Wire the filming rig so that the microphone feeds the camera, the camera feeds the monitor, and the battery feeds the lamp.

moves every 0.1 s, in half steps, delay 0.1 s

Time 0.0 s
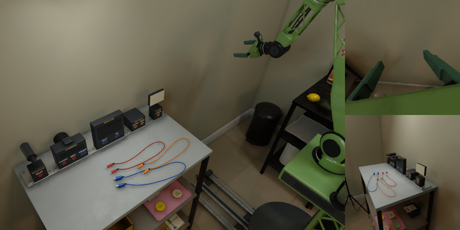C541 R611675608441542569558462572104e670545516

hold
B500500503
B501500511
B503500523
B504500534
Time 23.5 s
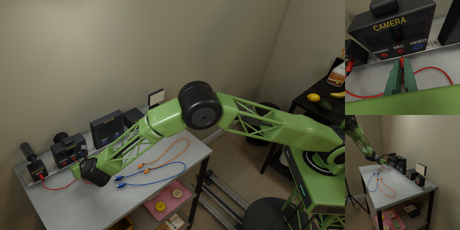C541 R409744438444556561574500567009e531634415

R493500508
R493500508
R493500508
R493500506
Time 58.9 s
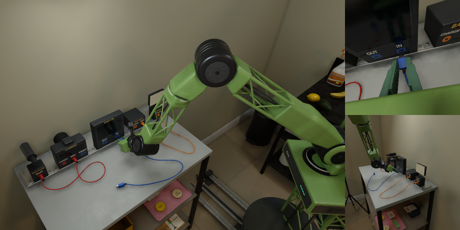C541 R451744476444556561574500568019e542608439

hold
hold
hold
R500502500
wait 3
R499500502
R496498505502500501500
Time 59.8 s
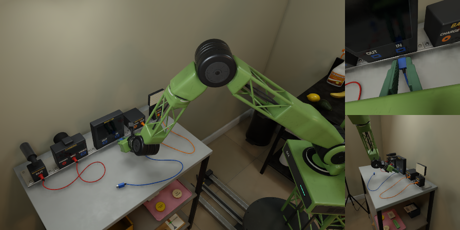C541 R451745476444556561574500567019e542608439

R493496508
R493496508
R494496509
R494498509
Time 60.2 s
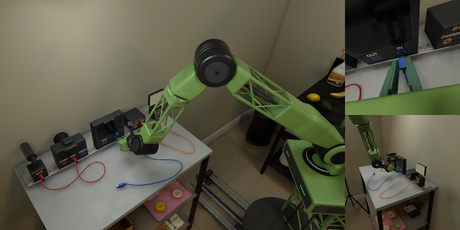C541 R450744477444555562574500567019e542608439

R493500508
R493500506
R493500506
R493502508
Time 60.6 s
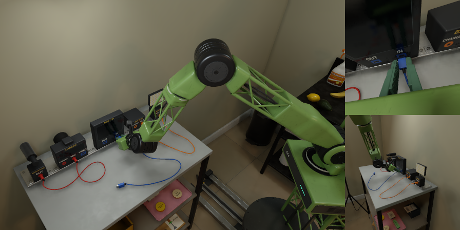C541 R449744479444555562574500567019e542608441

R492500510
R489500511
R487500512
R486502514
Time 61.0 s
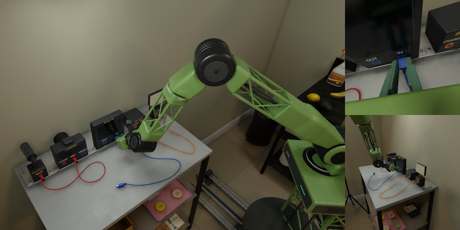C541 R448744479444555562574500567019e542609441

R483502515
R482502518
R480502518
R486500514
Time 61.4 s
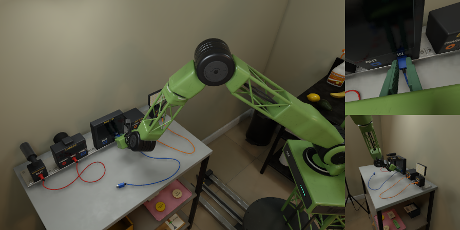C541 R447744480444556561574500567019e541609442

hold
hold
R493500506
R500500500500500500515
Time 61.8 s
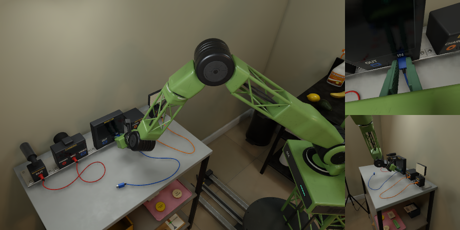C541 R447744480444556561574500567019e541609442

R501500498
hold
hold
R503498499
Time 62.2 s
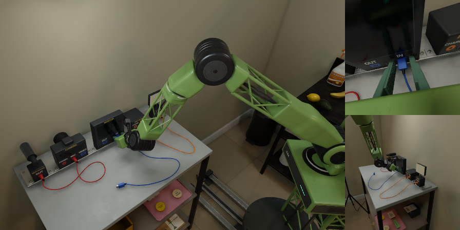C541 R447744481445556561574500567034e541609442

R507488492
R516476483
R525464469495494491500
R532462459489484480486
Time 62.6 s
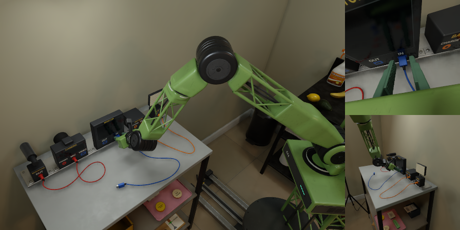C541 R450740478444557561574499568034e543606441

R531472456481476473500
R525490459477468467500
R522498457474464468500
R523500449472460474500
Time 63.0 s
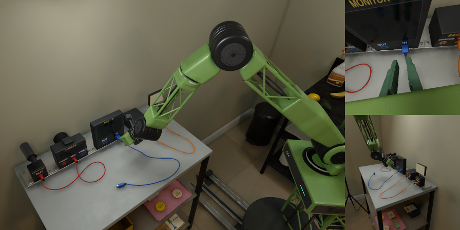C541 R456736469448575541558496581020e552593442

R524504441471458480500
R524506441475462488500
R524508441478466491500
R527510440480466492500
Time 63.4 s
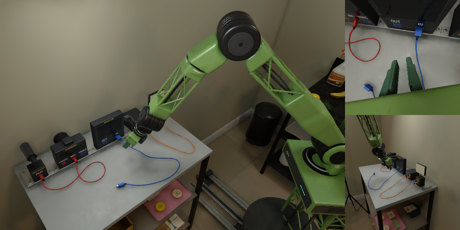C541 R460736458451586515536504593020e558587447

R528510440479468494500
R528508440477468497500
R524506445478468502500
R519502454480470507500
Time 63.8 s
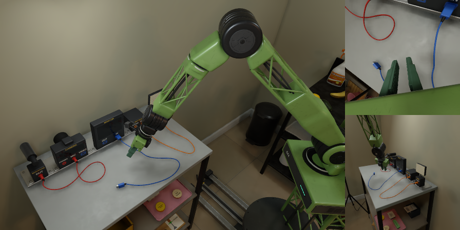C541 R467738443454588487510519598020e559585448

R515502458478472511500
R512502460480472513500
R511502463482476518500
R510500465483478526500
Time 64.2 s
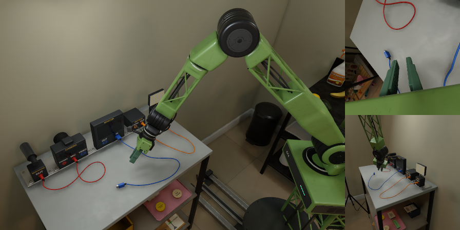C541 R470738434451580466488533594020e558586452

R506498468484480528500
R505502465487482532500
R501508460491484537500
R497516460495486539500
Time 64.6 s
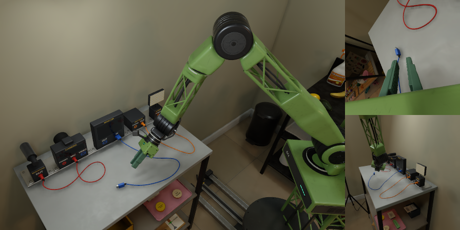C541 R471738427441564451467537587020e555590454

R492524471497492524500
R490524483
R493516491499500502500
hold
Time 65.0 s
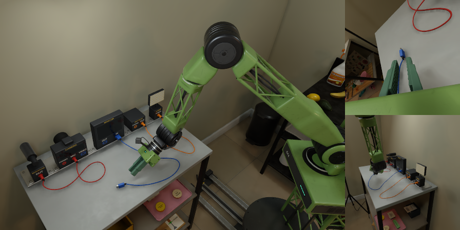C541 R470742421435554447458533585020e549598452

hold
hold
R482506491490500494500
R465510479480498490500
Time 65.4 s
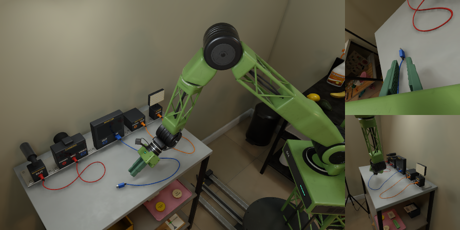C541 R469743420435554446458534584020e548599452

R456516476477498488500
R458514476480500490500
R466516482488500493500
R480518485
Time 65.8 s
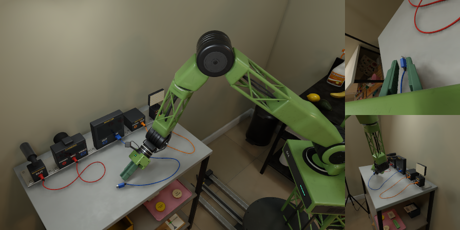C541 R460746416439550438461549578020e543606452

R490516492498500499500
R498516495
R502512496
R505508493
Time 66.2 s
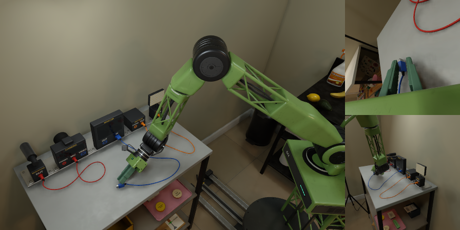C541 R458749414440549437461551577020e541611451

R506508490
R508510486504500502500
R508512486509500504500
R506516490517500507500
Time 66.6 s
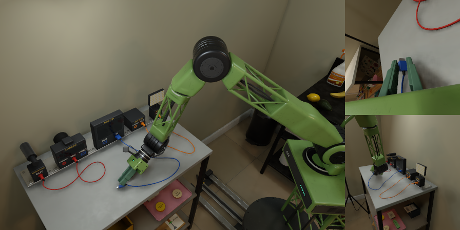C541 R459749411439549438461550577021e540611450

R503516497528500511500
R500512500534500516500
R500512500538500518500
R500512500538500518500
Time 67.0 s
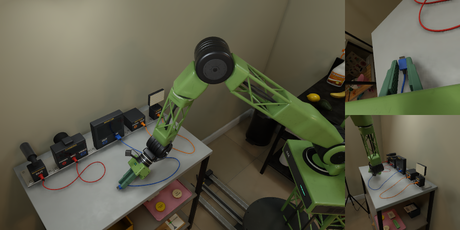C541 R460751411435554446457533584020e542609445

R501512498536500517500
R501510498532500513490
R499508497519500508480
R499506497507500503500
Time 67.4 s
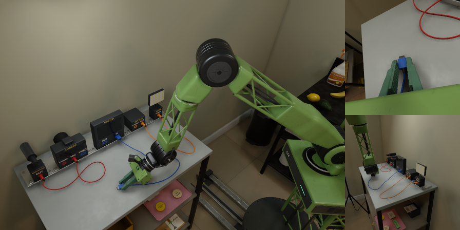C541 R460752411427557462455502589020e543607437

hold
R499504497501500498500
hold
hold
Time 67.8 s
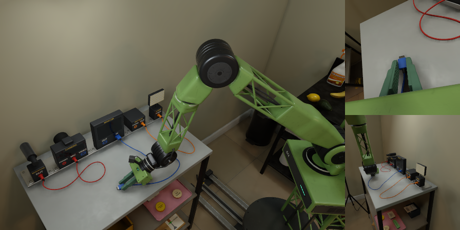C541 R460752411426557463455500590019e543607436

R500488500
R500474500499500497500
R500468500493500486500
R498472499485502472500
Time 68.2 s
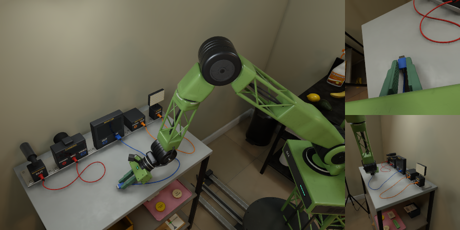C541 R460749411428558463455502590019e544604436

R497476501485504468500
R498484504490506470500
R496492505496508473500
R496494505499508471500
